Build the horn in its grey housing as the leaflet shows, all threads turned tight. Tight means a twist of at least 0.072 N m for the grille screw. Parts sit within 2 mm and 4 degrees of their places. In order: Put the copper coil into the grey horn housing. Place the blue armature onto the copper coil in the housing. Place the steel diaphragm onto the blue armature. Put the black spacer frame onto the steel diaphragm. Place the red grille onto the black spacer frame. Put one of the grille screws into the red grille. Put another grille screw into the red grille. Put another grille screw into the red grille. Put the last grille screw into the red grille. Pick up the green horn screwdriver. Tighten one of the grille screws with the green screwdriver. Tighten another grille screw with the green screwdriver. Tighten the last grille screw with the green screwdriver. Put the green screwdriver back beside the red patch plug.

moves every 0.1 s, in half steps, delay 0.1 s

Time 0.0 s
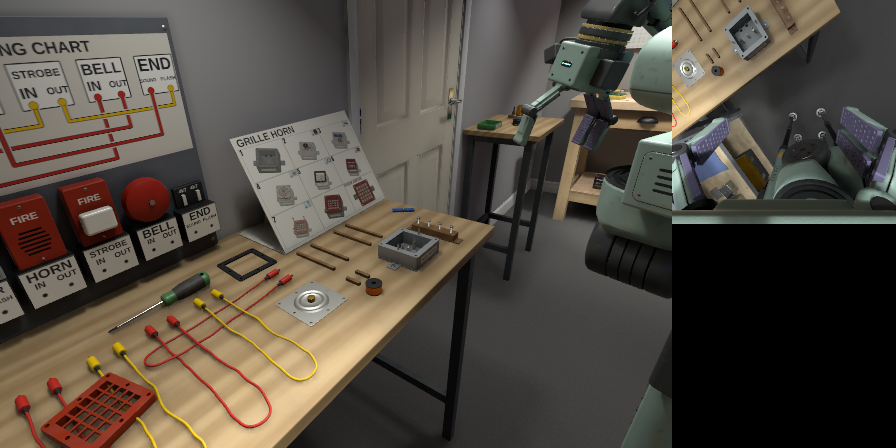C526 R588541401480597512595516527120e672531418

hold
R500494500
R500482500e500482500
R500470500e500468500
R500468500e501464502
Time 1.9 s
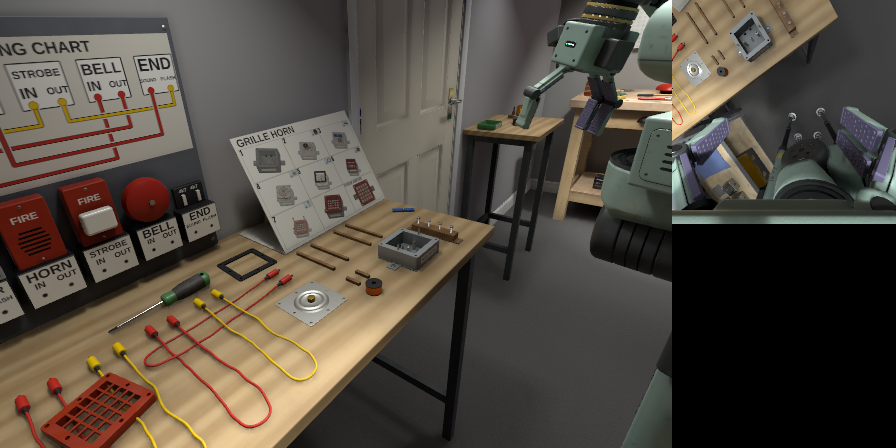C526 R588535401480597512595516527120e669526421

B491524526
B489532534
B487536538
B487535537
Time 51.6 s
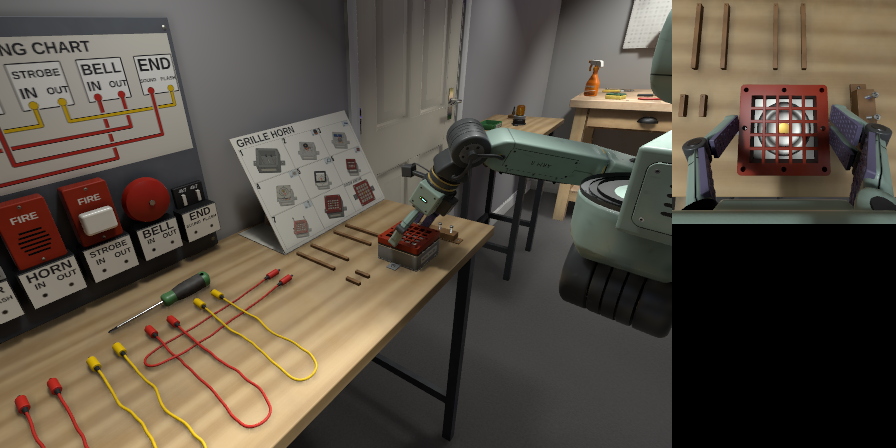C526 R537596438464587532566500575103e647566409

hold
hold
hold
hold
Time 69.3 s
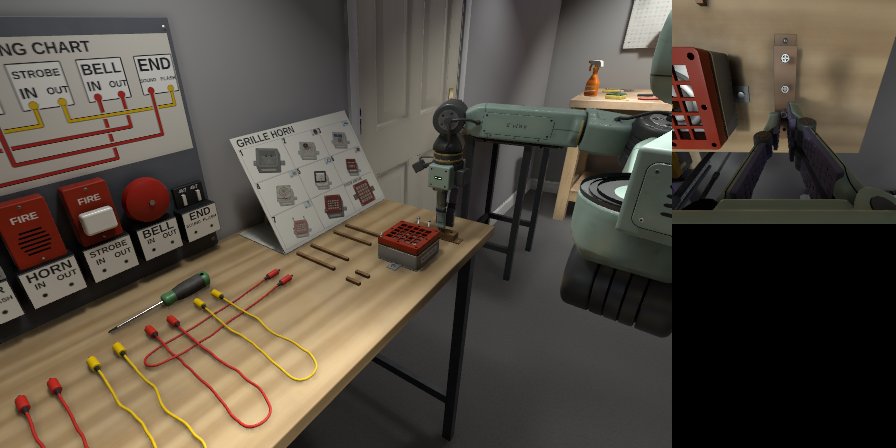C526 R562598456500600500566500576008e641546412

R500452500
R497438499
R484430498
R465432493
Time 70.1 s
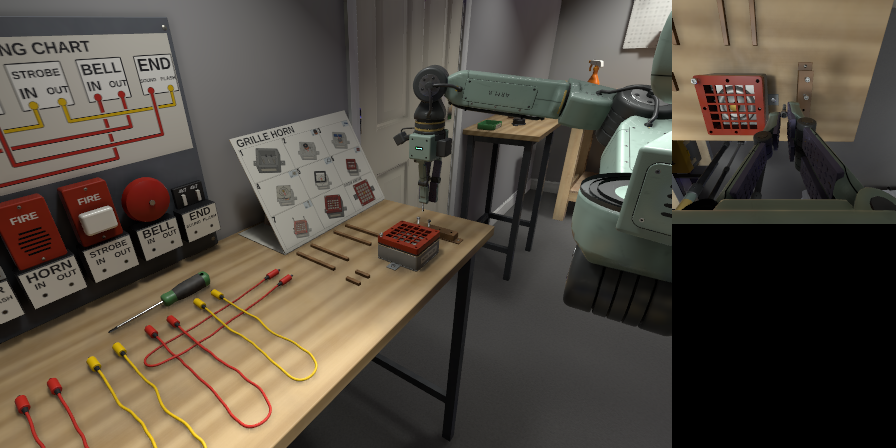C526 R546581453501600500566500576008e627536417

R446510489
R470516495
R488514498
hold
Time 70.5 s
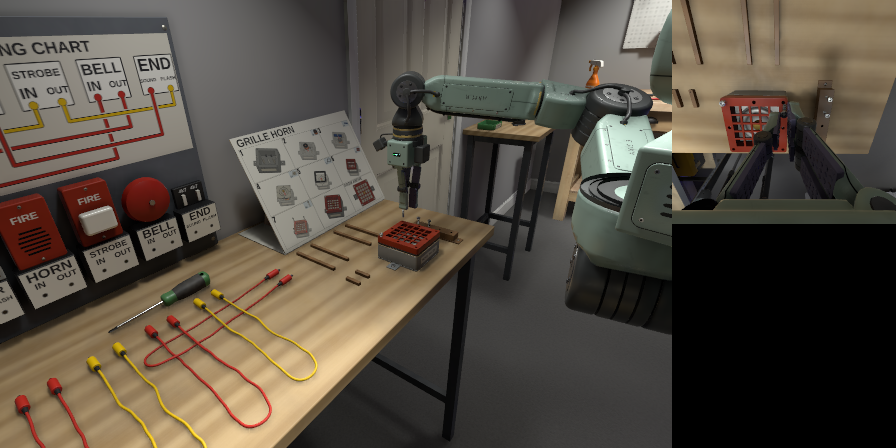C526 R538584452500600500566500575008e622536420

hold
hold
R500502500
R500506500496500501500
R500510500495500504500
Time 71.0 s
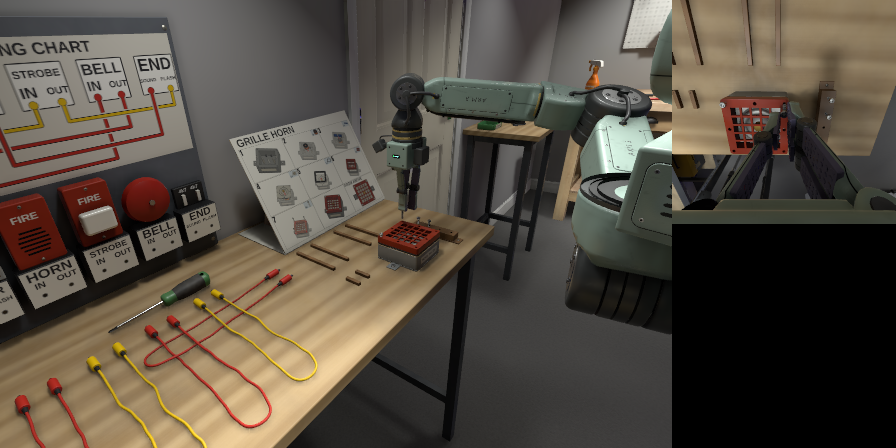C526 R538584452500600499566501575008e622536420

R501512502
R500512500
R500512500
R500512500
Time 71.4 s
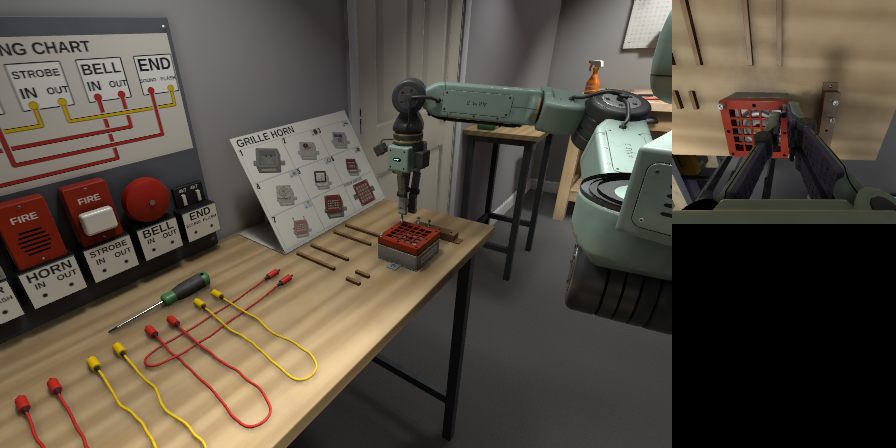C526 R538587452498600498566503575008e623538421

R500512500
R500512500
R500512500
R500512500
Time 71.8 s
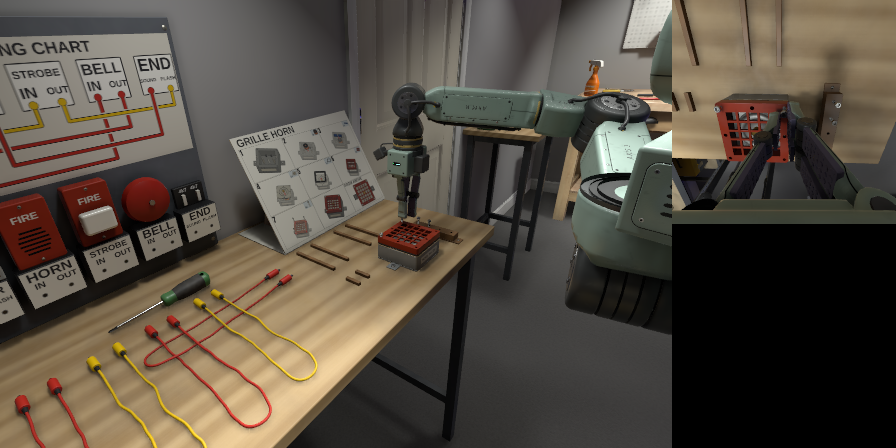C526 R538589452498600498566503575008e623539421

R500512500
R500500500
hold
hold
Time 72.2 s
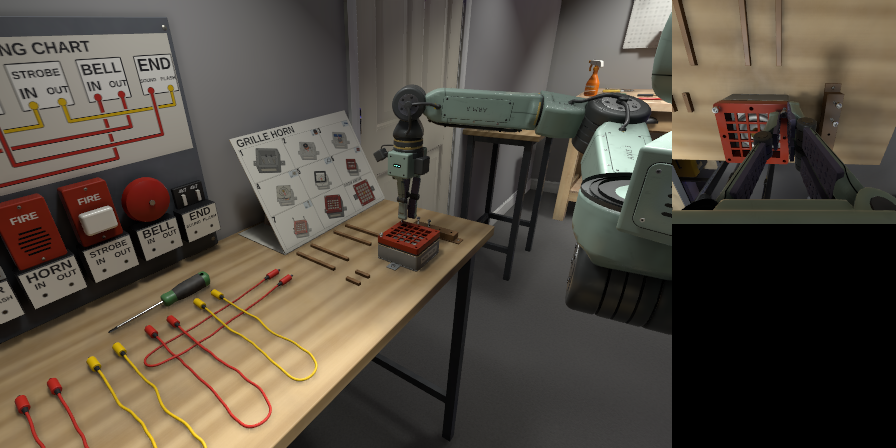C526 R538590452498600498566503575008e623539421

hold
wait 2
R500488500
R500478500
R500472500
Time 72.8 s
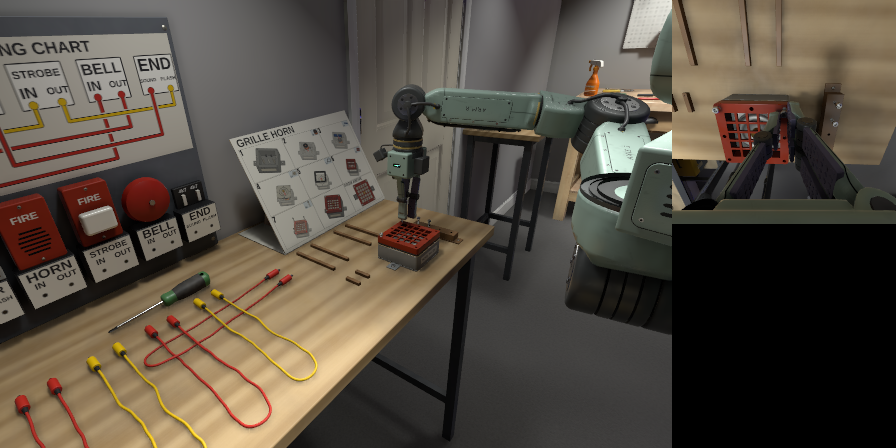C526 R538588452498600498566503575008e623538421

R500474500
hold
R500494500
hold
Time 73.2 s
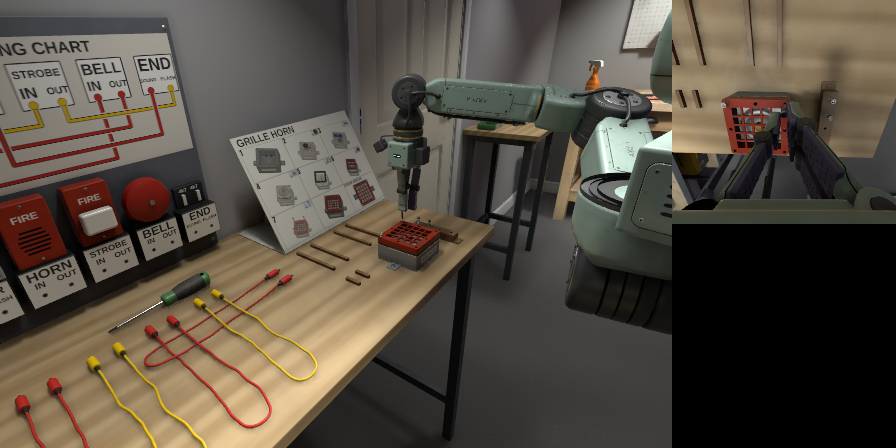C526 R538584452498600498566503575008e622537420

hold
R500502500
R500506500
R500510500
R500510500
R500510500
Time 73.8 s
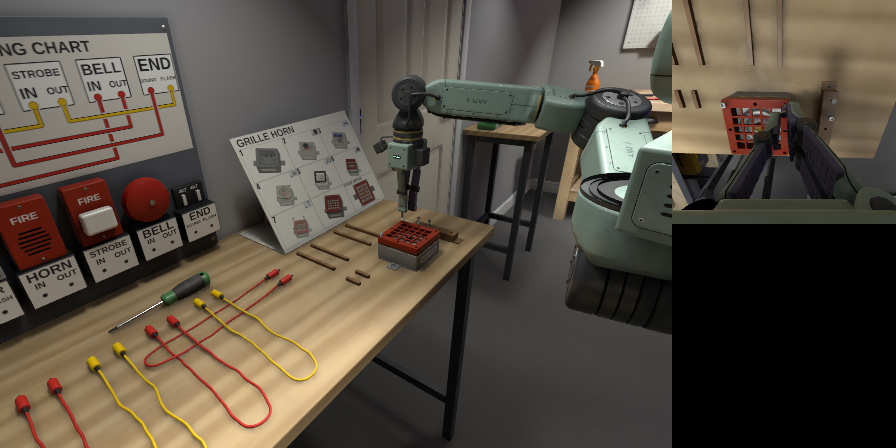C526 R538585452498600498566503575008e623538421

R500512500
R501512502
R501512502
R500512500
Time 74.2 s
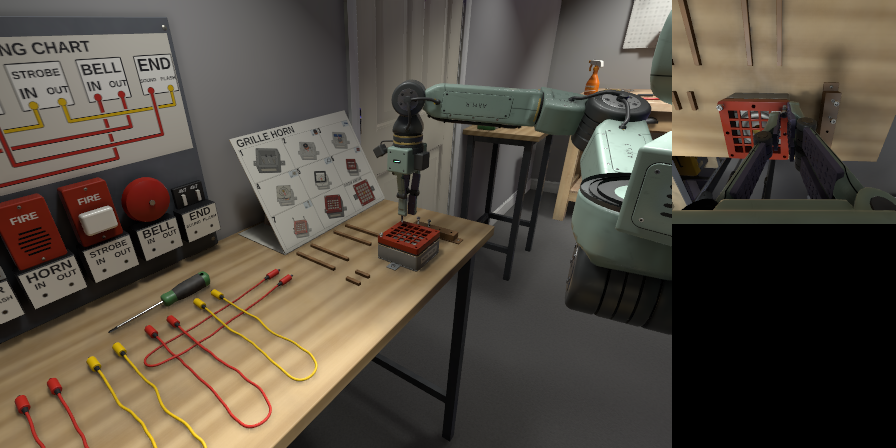C526 R538588452498600498566503575008e623539421

R499512498
R500512500
R500512500
R500512500
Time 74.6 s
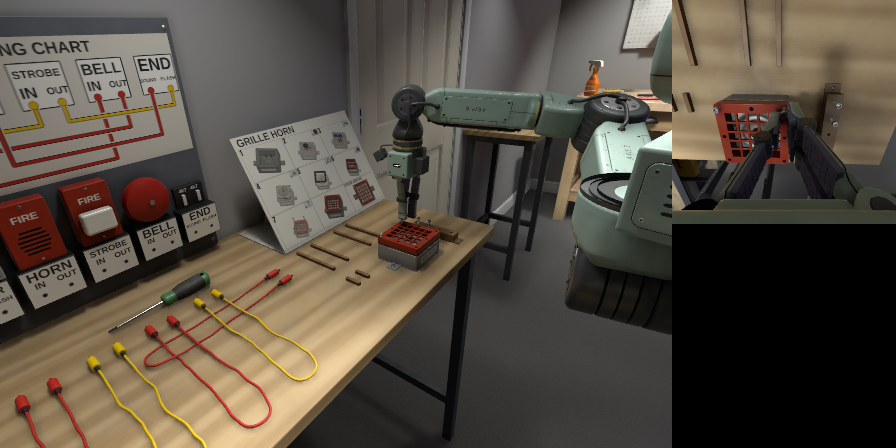C526 R538590452498600498566503575008e623540421

R500512500
R500508500
R500504500
hold
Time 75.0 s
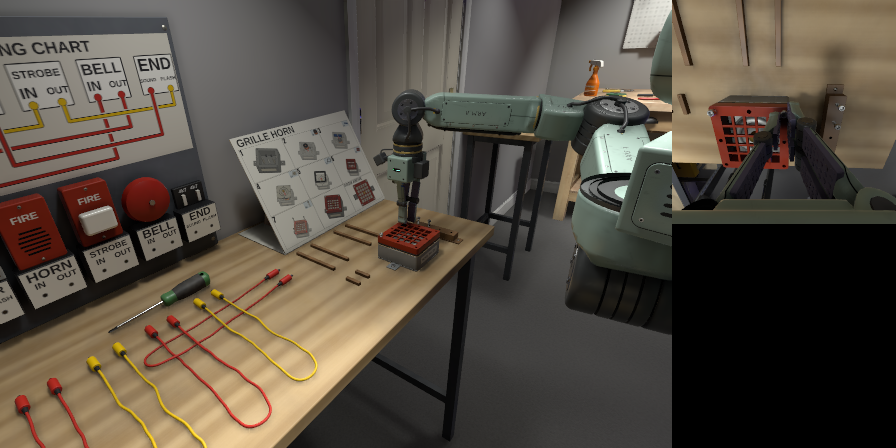C526 R538592452498600498566503575008e623541421

hold
R499500498500546500500
R497500497500590500500
R495500498500614500500
R493500499500616500500e496482495
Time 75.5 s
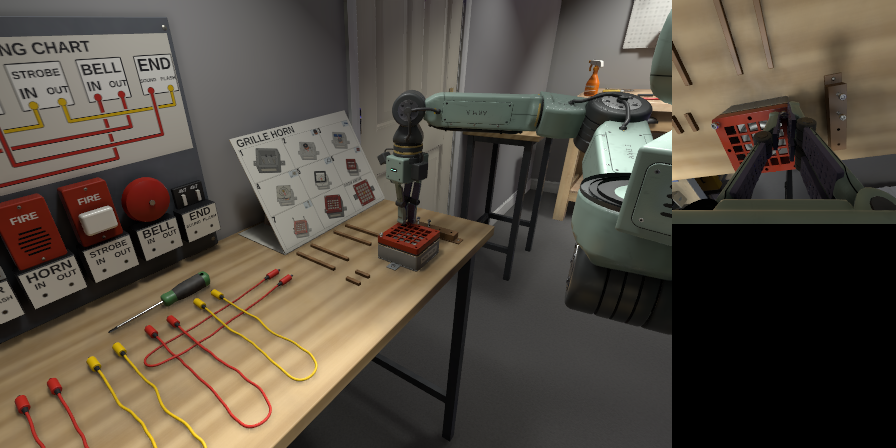C526 R538592451498600499590503544008e623536420

R493500499500616500500e496498501
R494500500500614500500e496498501
R494500502500614500500e495504504
R494500502500616500500
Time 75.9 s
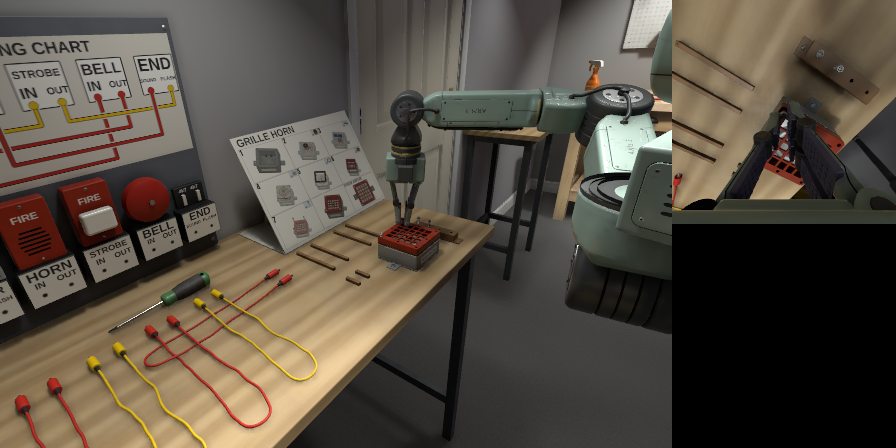C526 R536592451497600501594503465008e623535420

R495502504500616500500e493498503
R496500506500614500500e493504505
R498500505500614500500
R498500505500610500500
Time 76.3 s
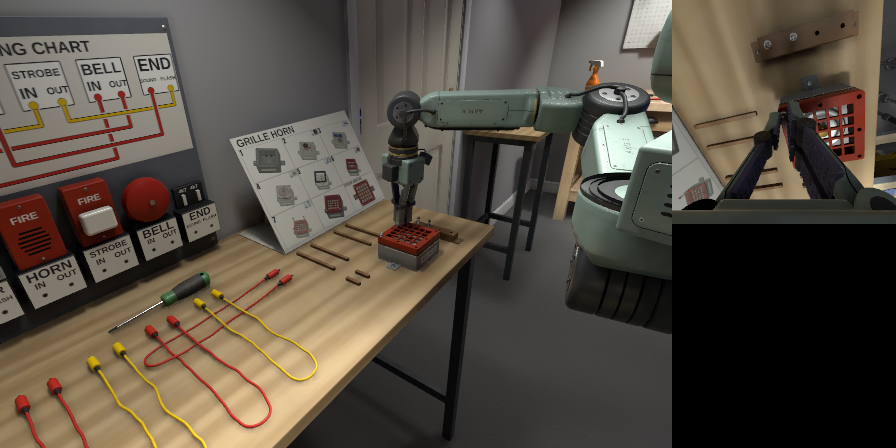C526 R535593452499600502539503408008e621535420

R500500504500570500500
R501500502500530500500
hold
hold
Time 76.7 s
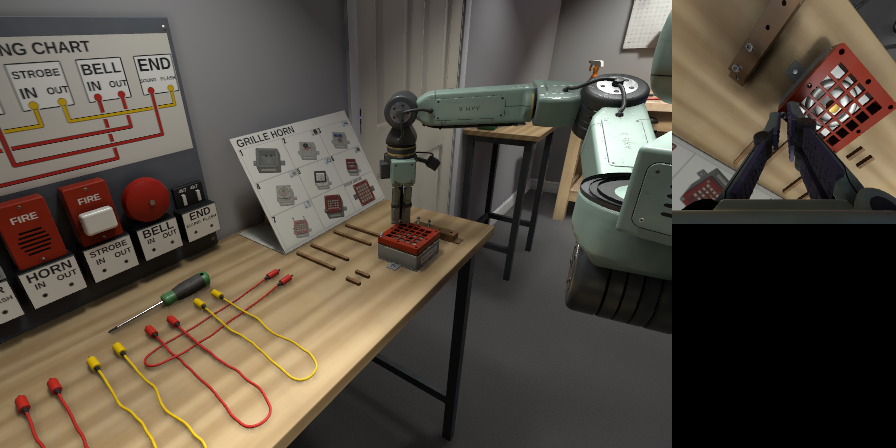C526 R535593453500600503498503400008e620531419

R500500500500500500510
R500500500500500500509
hold
hold
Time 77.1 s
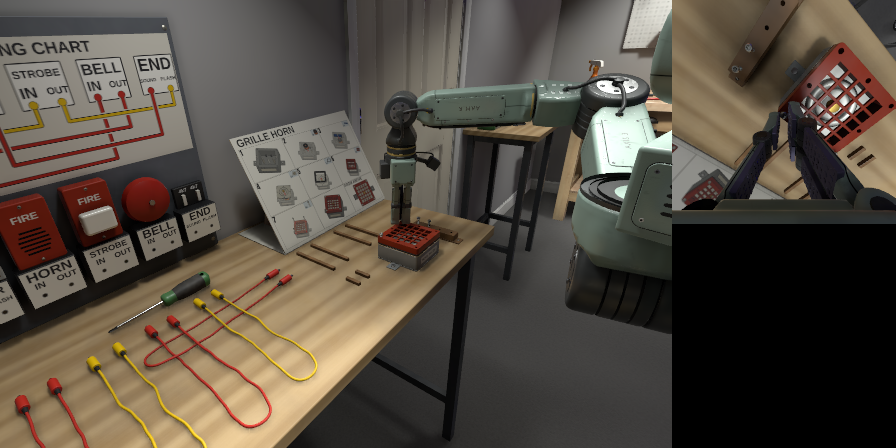C526 R535593453500600503498503400015e620531419

hold
hold
hold
R500488500500490500500
